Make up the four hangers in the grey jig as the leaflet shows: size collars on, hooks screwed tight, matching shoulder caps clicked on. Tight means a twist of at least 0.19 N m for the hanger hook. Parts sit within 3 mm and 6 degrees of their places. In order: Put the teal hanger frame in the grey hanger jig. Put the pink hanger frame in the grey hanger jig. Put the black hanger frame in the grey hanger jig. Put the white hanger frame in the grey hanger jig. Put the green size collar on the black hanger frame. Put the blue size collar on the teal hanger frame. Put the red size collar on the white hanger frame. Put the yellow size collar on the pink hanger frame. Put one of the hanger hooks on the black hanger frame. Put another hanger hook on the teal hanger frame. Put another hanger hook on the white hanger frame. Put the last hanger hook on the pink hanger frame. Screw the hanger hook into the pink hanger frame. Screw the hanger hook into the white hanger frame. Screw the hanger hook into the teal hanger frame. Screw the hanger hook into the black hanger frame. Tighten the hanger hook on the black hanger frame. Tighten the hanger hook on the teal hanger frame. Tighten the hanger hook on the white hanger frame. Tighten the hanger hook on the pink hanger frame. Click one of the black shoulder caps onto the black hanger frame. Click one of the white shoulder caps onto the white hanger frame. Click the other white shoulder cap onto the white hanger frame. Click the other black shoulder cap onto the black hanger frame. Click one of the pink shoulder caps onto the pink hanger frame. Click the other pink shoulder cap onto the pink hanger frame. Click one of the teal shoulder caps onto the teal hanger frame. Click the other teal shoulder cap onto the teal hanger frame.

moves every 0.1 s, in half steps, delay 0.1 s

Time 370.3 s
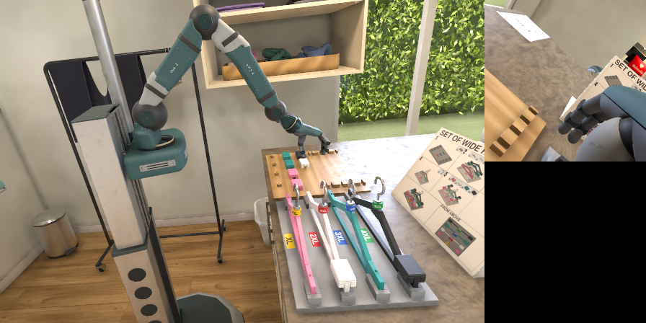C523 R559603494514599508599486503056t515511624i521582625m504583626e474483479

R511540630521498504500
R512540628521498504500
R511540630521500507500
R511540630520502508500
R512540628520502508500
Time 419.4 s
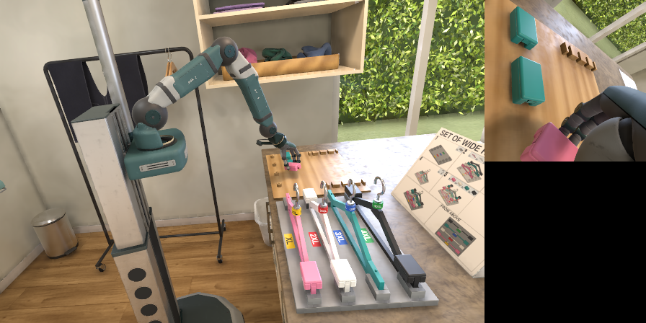C523 R545635537516597484573500569038t515519624i522572625m504573625e483504505

R493462467502508501500
R486460436504518505500
R482466405506526505500
R477478380508534506500
R475484367509538505500t501507499i499495499
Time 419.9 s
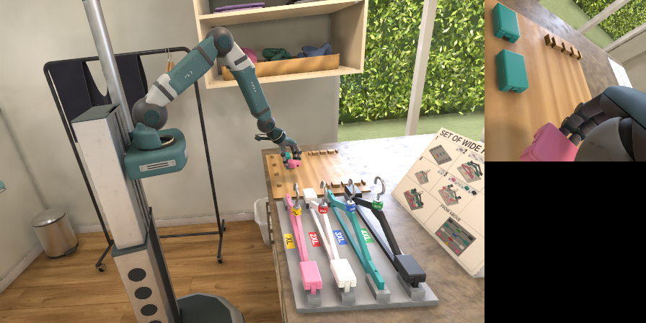C523 R542627526512598485580500560038t515519624i522572625m504573625e480495498

R474484364509540505500
R475484363509542505500
R475486363509542505500
R473486362507544504500
R474490364508544502500
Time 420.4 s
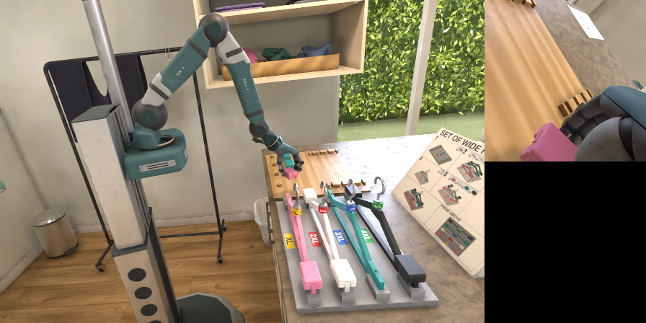C523 R535623493503600491596499528038t515519624i521572625m504572625e478487481

R478510387506538501500
R485532413504528502500
R493538449502516501500
R499530477
R497518492
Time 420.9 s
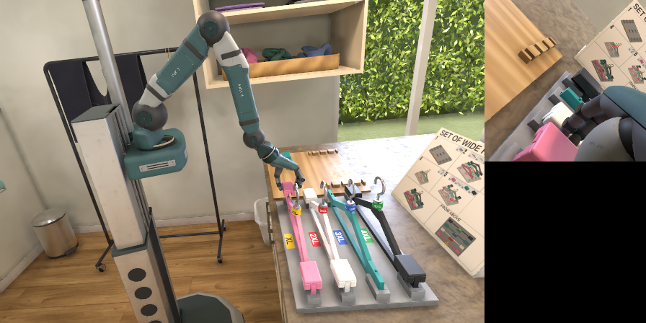C523 R531626469500600496600500500038t515519624i521572625m504572625e480488468

R498508495
hold
R501500498
hold
hold
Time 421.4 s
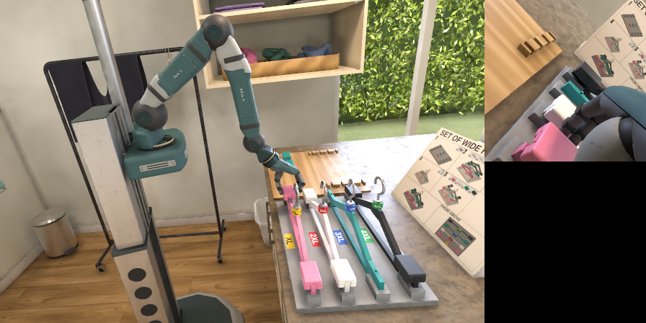C523 R531629468500600496600500499038t515519624i521572625m504572625e482490468

R499504502
R497508501499498502500
R497512501
R500512500
R500512500
R500512500
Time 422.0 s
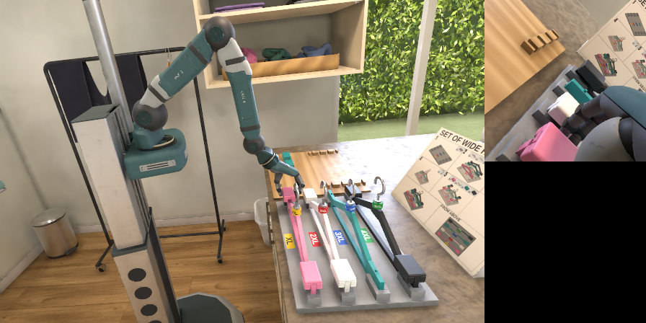C523 R530631468499600495600501500038t515519624i521572625m504572625e483492468

R500512500
R500510500
R500506500
hold
hold
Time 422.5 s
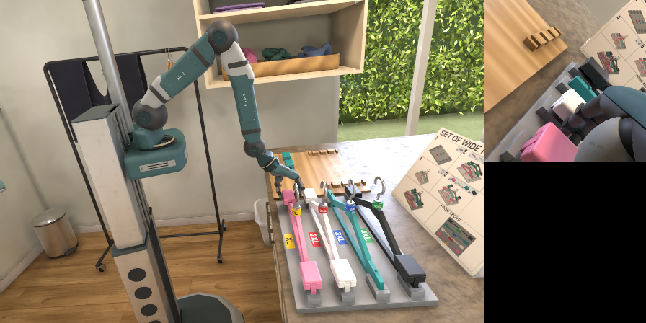C523 R530634468499600495600501500038t515519624i521572625m504572625e485494468

Rt500509499i500494499m500497499
Rt501517497i500489498m500494498
R500504500t501524494i500484496m500492497
R500508500t502524494
R500512500t502525494i499484496m500491498
R500514500
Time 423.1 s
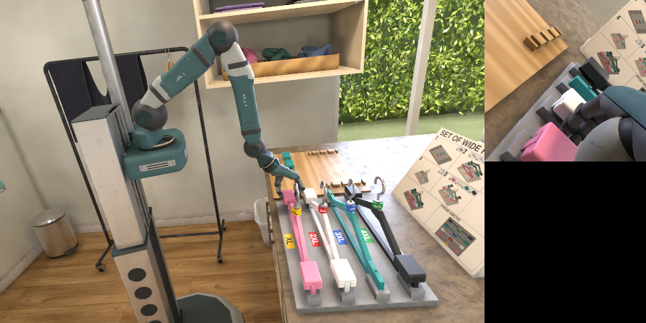C523 R530634468500600495600500500036t515520624i521571625m504572624e485495468

R500516500
R500516500
hold
hold
R500508500
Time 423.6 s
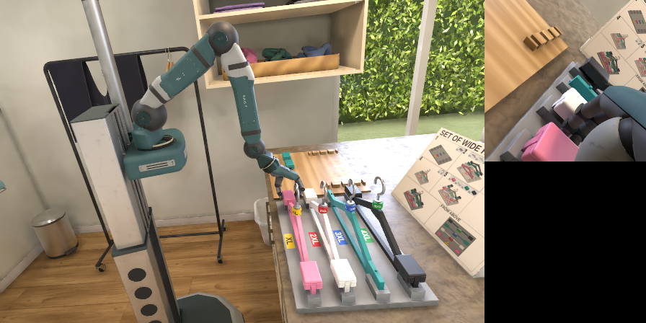C523 R530634468500600495600500500036t514520624i521571625m504571624e486495468

R500500500
R500496500
R500492500
R500490500
hold
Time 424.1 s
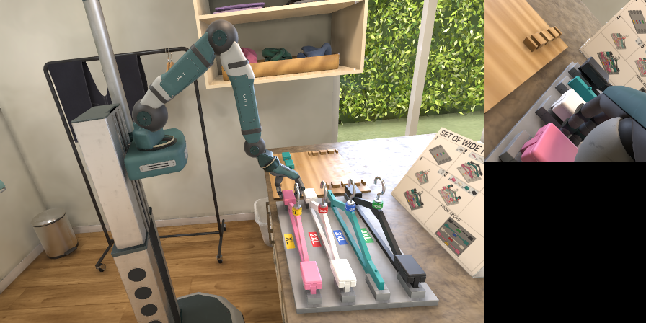C523 R530633468499600495600501500036t514520624i521571625m504571625e485494468

hold
R499498502
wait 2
R500504500t502519496i500488497m500494498
R500508500t501506499i500496499m500498499
Rt500499500i500501500m500501500
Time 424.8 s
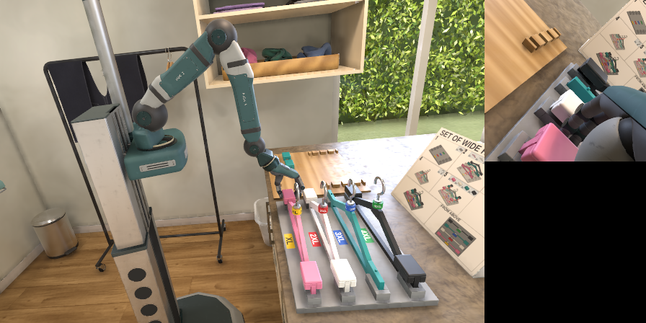C523 R530633468500600495600500500037t514520624i521571625m504571625e485494468

R500500500t500497500i500503500m500503500
R500488500t500495500i500505500m500505500
R499474502t500491500i500511500m500510500
R500454500t501493500i500509500
R501442507t501497500i500505500
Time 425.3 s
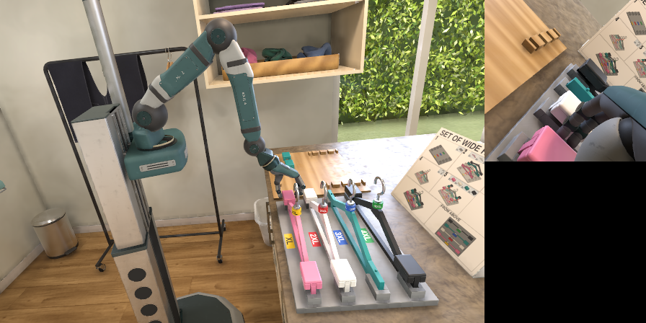C523 R530631468500600495600500500048t514514625i521577625m504577625e483492468

R506454541506498497500m501501500
R514474582512496495500
R519492609516496495500
R522502622520496497500
R520504626522498498500
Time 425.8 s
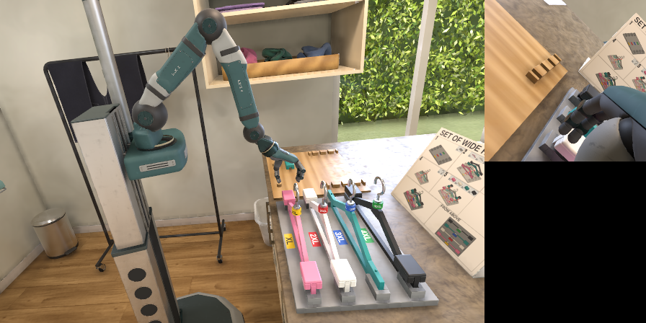C523 R533622482502600503600498502056t515511625i521582625m504582625e478486475

R521504628522498496500
R520504630522498496500
R521506628523498499500
R521506628522500500500
R521504628524500501500
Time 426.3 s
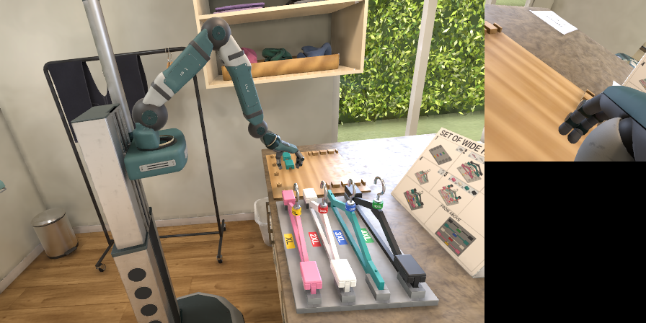C523 R538623514504598521600495503056t515511625i521582625m505582625e480491490

R521504628524502501500
R521506628523502503500
R520506626523504503500
R518510620523504503500
R516522599519504503500
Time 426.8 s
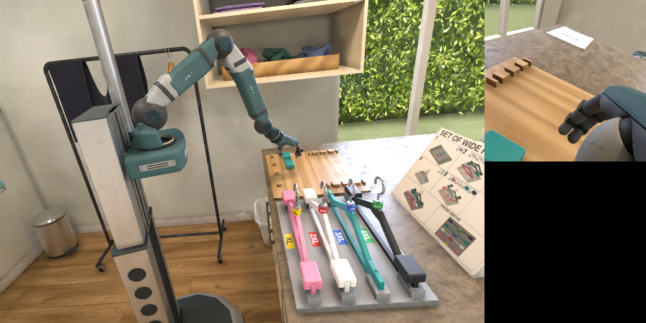C523 R543624547502592540600498501056t515511625i521582625m505582625e480499505

R513536574514502503500
R507538542508502502500
R502530517
R499516502
hold
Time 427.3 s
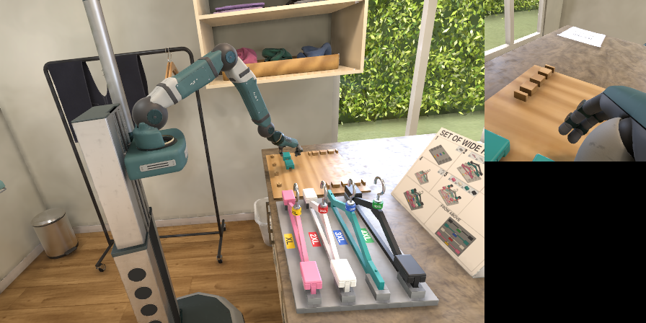C523 R546631564500587549600500499056t515511625i521582625m505582625e482509513

hold
hold
R501508498
R501518498
R501530498
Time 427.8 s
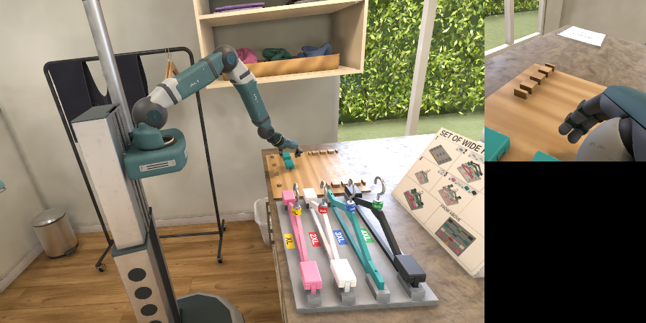C523 R546633564501587549600500499056t515511625i521582625m505582625e483510513

R501538498
R501540498
R501538498
R500530500
R500522500
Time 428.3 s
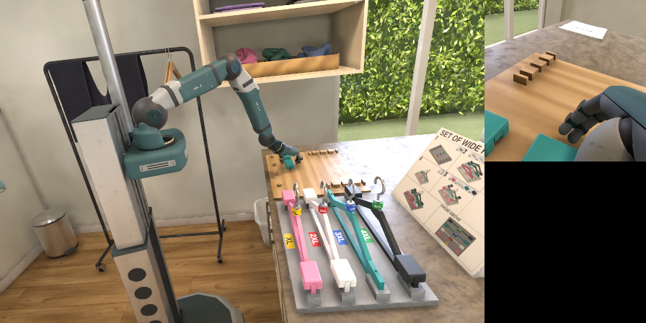C523 R546643564501587549600500499056t515511625i521582625m505582625e485518515

R498512499
hold
hold
Rt500505500i500495500m499495500
hold
Rt500505500i500495500
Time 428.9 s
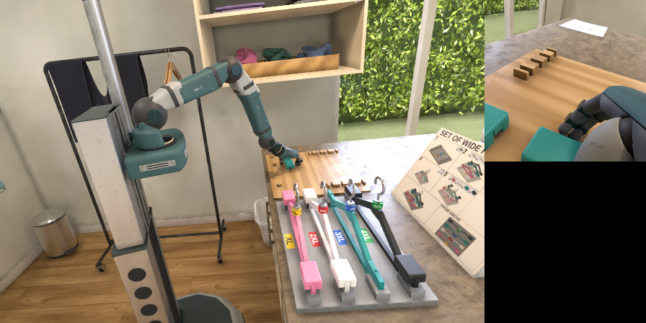C523 R546645564501587549600500499055t515512625i521581625m505582625e486520515

Rt500504500i500495500m500495500
Rt500504500i500495500m500495500
Rt500504500i500495500m500495500
Rt500504500i500495500m500495500
Rt500500499i501500500m500495500
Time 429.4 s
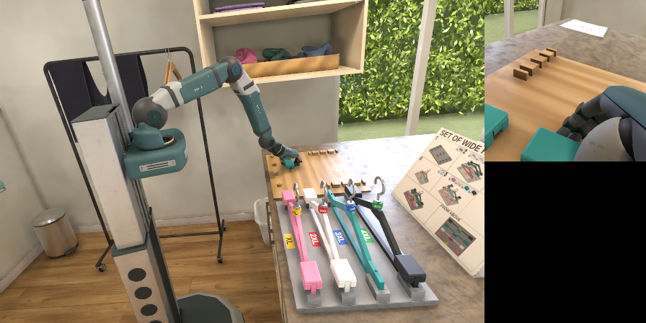C523 R546645564501587549600500499041t515518625i521574625m504575625e486520515

Rm500495500
Rt500502500i500498500m500499500
Rt500508499i500495499
Rt500509499i499494499m500499499
R502500501496496500500i500495499
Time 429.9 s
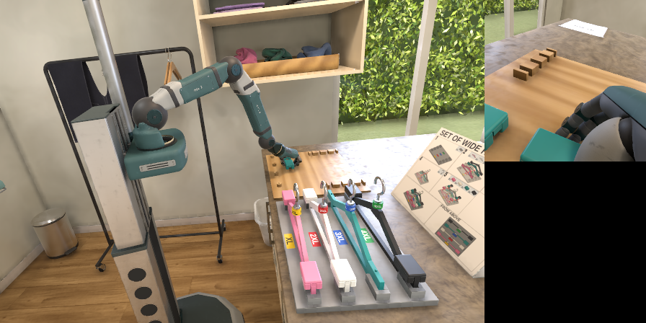C523 R546644564501587549600500499039t515518624i521572626m504573626e486520515

R501500503487488500500m500498499
R502500505476476499500
R501498507466466496500t501505500i500496500
R501498507463458494500
R500500509463456492500
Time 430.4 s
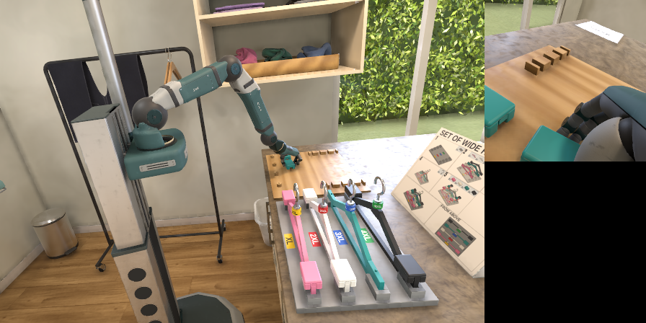C523 R546645564496594535599499514038t516519624i521572625m504573625e485519516

R498500508465454489500t499505499m500499500
R496500507466452487500
R496500507468452483500
R495502504471452482500
R494502503473452479500
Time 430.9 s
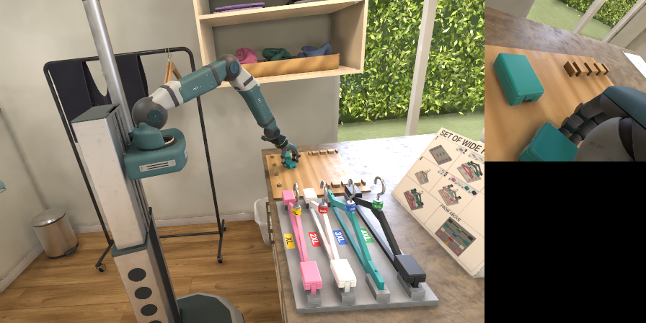C523 R546645564499600503585499553039t515519624i521572626m504573625e484519517

R494502503475452475500
R493504505475452474500t500506500i500495499
R492504503476454472500t500507499i500494498
R491504500478456468500m500498499
R491506500481456463500
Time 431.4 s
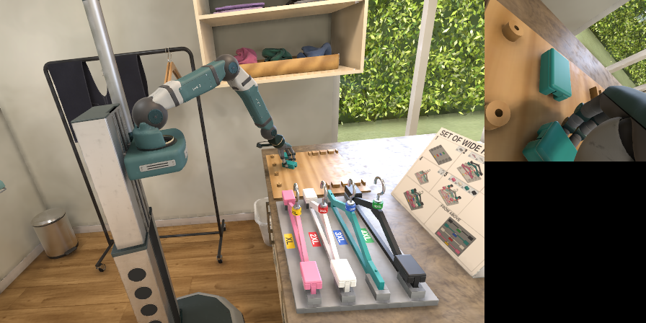C523 R545645564524596485555499584039t515519624i521572626m504573625e483518519

R491506500483460459500
R492508498484462458500m500499500
R495492497487472464500
R496466498493484478500
R498452499497494492500
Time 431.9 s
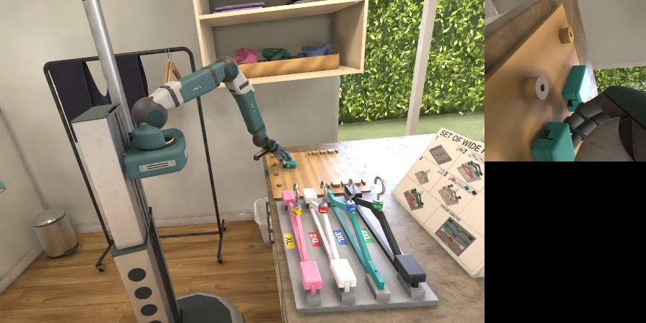C523 R545644564560579486523500597038t515519624i522572625m504572625e482520521

R499458497t500505500i499496500m500499500
R501472498
R503486499
R502494501
hold
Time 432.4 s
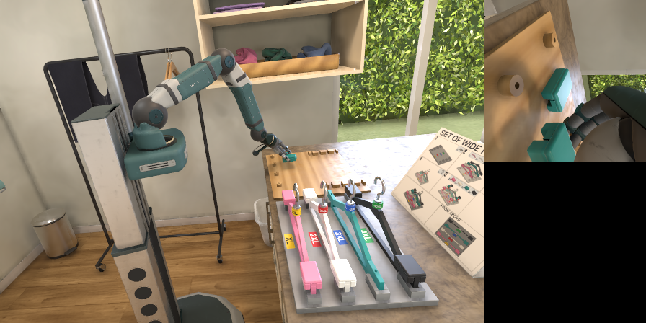C523 R545636564563577487521500598039t515519625i521572626m504572625e479513520

hold
hold
R501486498
R500470496
R502444483500502500500
R505426464500506500500
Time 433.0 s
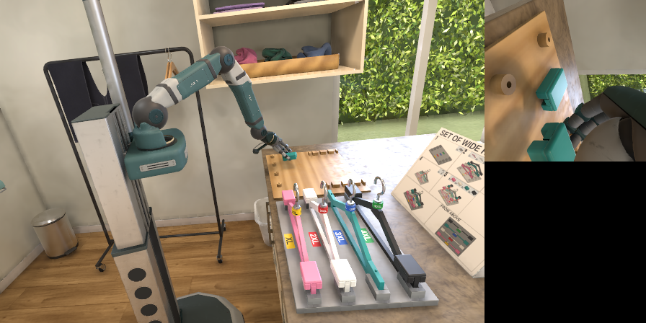C523 R545631564563577487521500598039t515519625i521572626m504572625e478508518

R508422432502512501500
R513430401501518503500t501507499i500495499
R517442380501524503500i500494499
R520454371501526503500t501508499
R520462366500528504500
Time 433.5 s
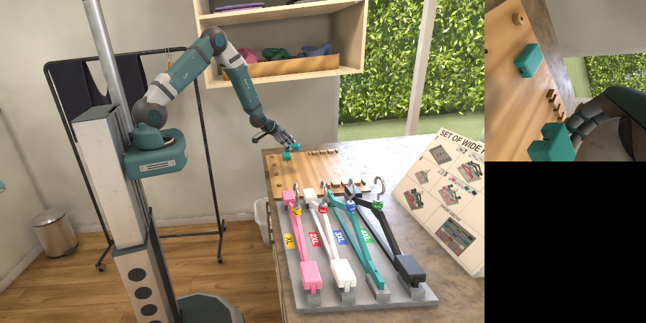C523 R547615545560577480532499595038t515519625i521572626m504573625e475493507

R520464366500528504500
R521462364501528503500
R521462364501530503500
R522462363501530503500
R519464363501530503500
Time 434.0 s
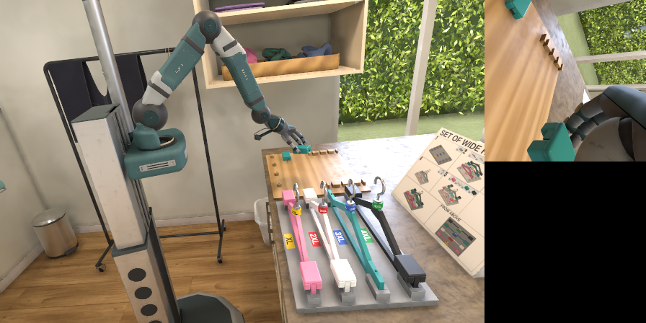C523 R551605512551579468554499584038t515519625i521572626m504573625e472483490

R520462362501530503500
R520462362501530503500
R520462362502532501500
R520464362502530501500
R520464359501530503500
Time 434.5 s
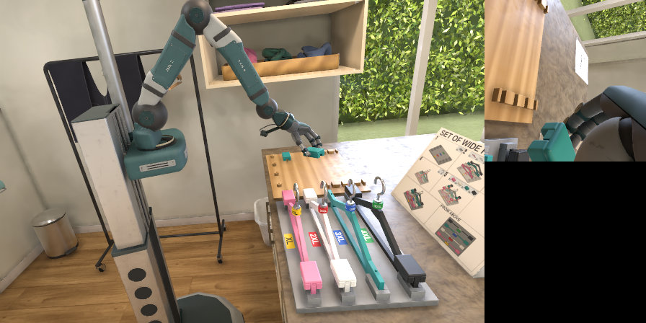C523 R556596478540581457575499567038t515519625i521572626m504573625e468477476

R520466359501530503500
R520468359502530501500
R520472359502530501500
R520478359502528501500
R519484356502528501500
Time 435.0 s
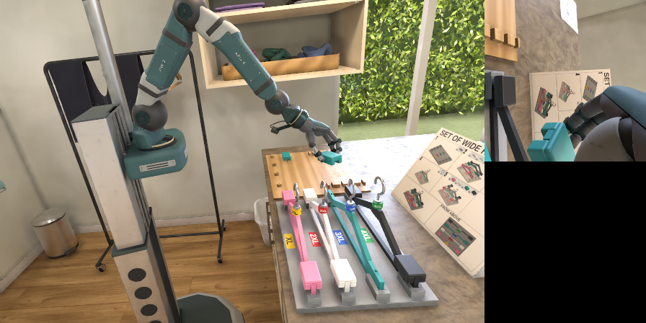C523 R561587444526583450589499545038t515519625i521572626m504573625e465476464

R519488356502528501500
R519492356502526501500
R518496358502524501500
R517500360502524501500
R517512364502522501500
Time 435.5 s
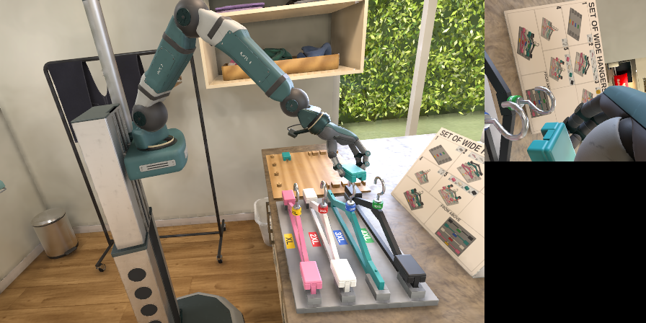C523 R565584409513584448597499523038t515519625i521572626m504573625e469481451

R516526371503520499500
R513548389501518498500
R511568411501514498500
R506588440500508500500
R503600468
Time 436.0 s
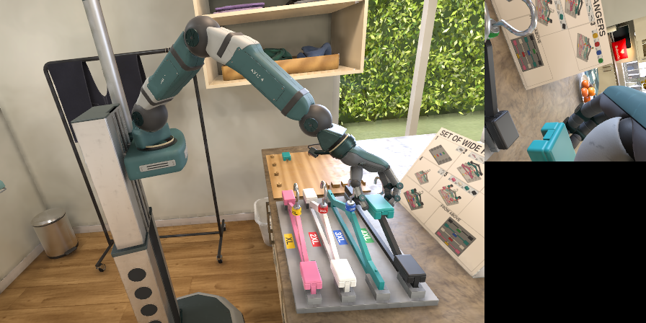C523 R569593379504586449600499506038t515519625i521572626m504573625e476495437

R500606487
R499604497
R500598500
R501588503
R501566503t502507499i500495499
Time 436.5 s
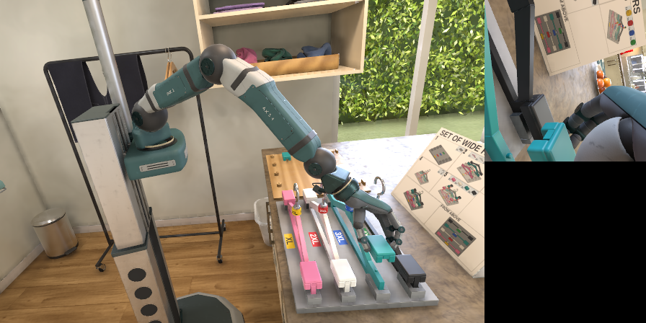C523 R569619375503586449600500505038t515519625i521572626m504573625e484512431

R501542503t502505499
R500520500
hold
R499502502i500496499
hold
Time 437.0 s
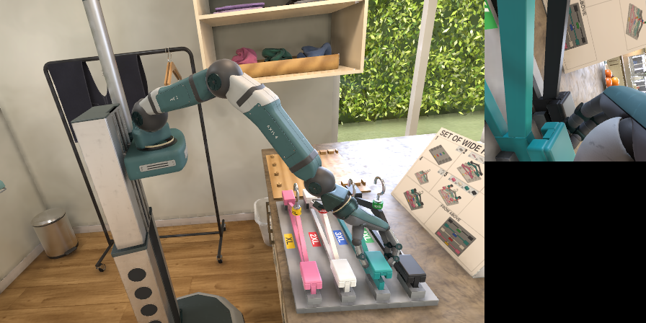C523 R569629375503586448600499505039t516518624i521572625m504572625e486519429

hold
hold
R499502497497498501500
R497506496496496500500
R498510499
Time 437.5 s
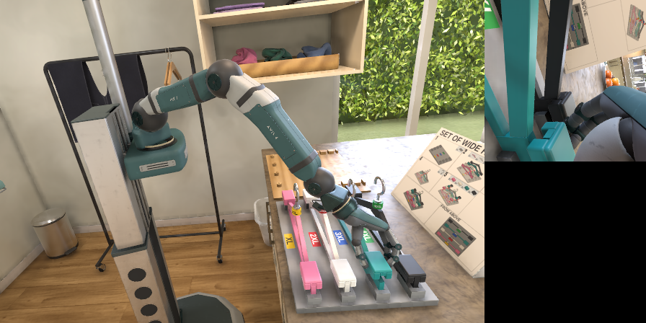C523 R569630375503585447600500506039t516519624i522572625m504572625e486520429

R500512500
R500512500
R500512500t499506499
R500512500
R500512500
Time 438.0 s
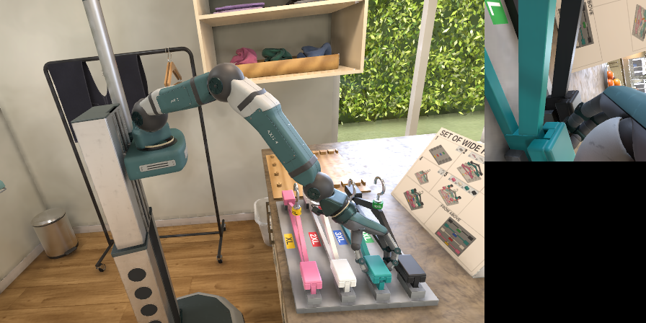C523 R569633375504585447600500507039t516519624i522572625m504572625e487522429

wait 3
Rt501507499i500495499
R500502500t501512498i499491498m500497499
R500504500t502518497i499488498m500495499
R500508500
R500512500t502520496i500487497m500495499
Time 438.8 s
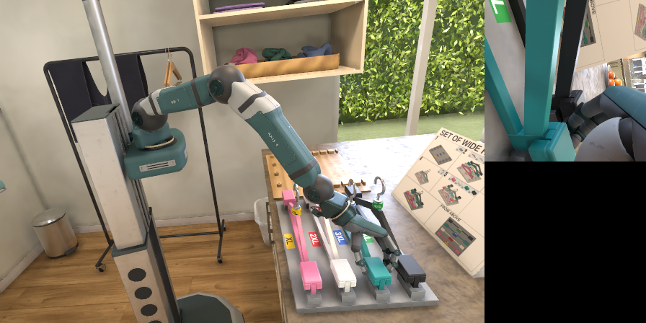C523 R569634375504585447600499507037t515519624i521572625m504572625e487523429

R500516500t503522495i500485496
R500518500t503524494i500484496m500494498
R500518500
R500518500
R500516500
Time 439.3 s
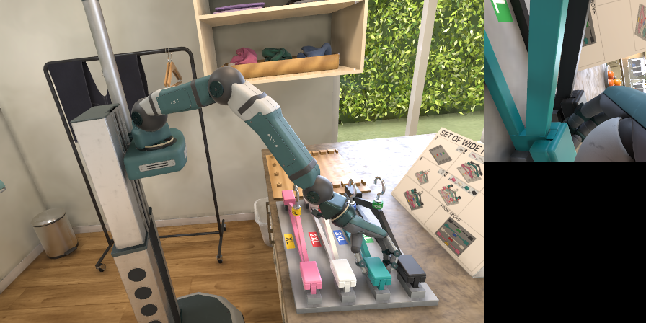C523 R569635375505584446600499506036t514520624i521571625m504571625e488524429

R500510500
R500502500
R500496500
R500492500
R500492500
R500492500t502517496i499488497m500496499
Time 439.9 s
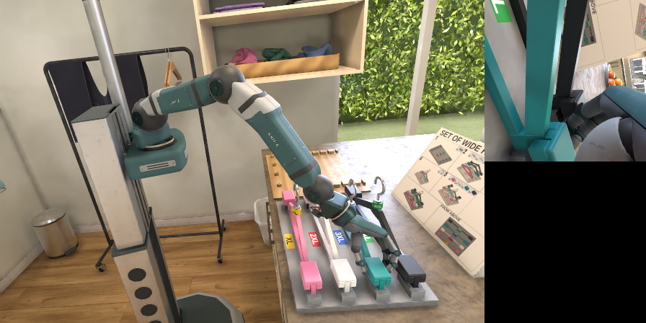C523 R569634375504585447600500506036t515520624i522571625m504571625e487523429

hold
hold
hold
R500504500t501509499i500494499m500498500
R500506500t500500501i501500500m500499500
R500506500t500498500i500502500m500502500
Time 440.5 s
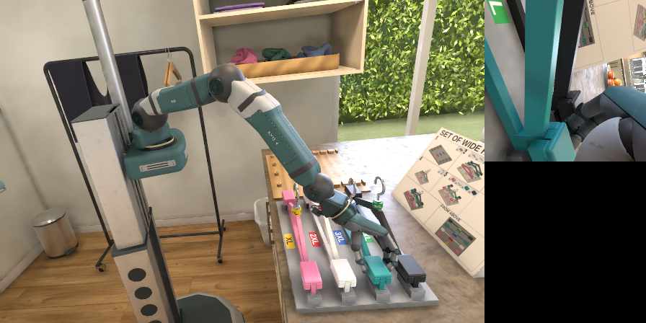C523 R569633375504585447600500507037t515519624i521571625m504572625e487523429

R500500500t500496500i500504500m500504500
R498486499t500492499i499510500m500511500
R500470500m500509500
R500444500t500496500
R499420502i500502500
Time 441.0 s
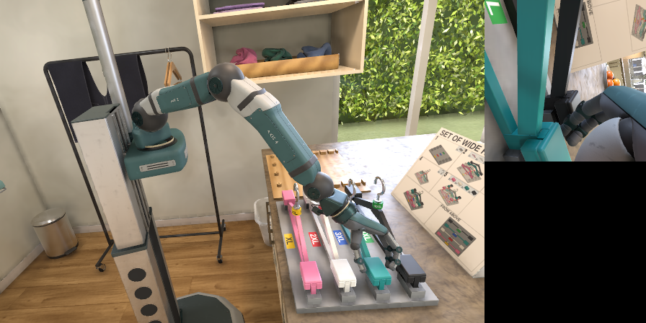C523 R569630375504585447600500507056t515511624i521581625m504581625e486518430

R500390500t500501500
R499374502
R498366508
R497368523503500499500
R493386557509502496500
